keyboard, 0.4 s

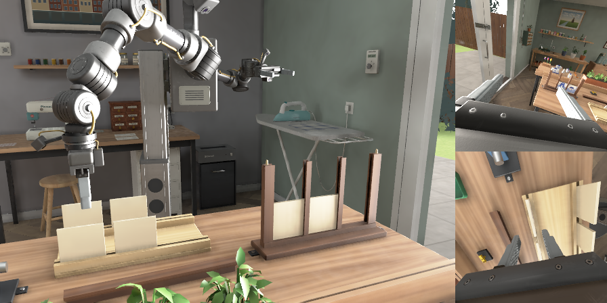R -321 286 786, 1 100 0, -35 0 94, 44. L 237 22 1644, 58 12 -81, -81 4 -58, 110. Base. Camera 461, 0 22 98, 100 0 0

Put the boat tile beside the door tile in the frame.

R> a19 f20 s3
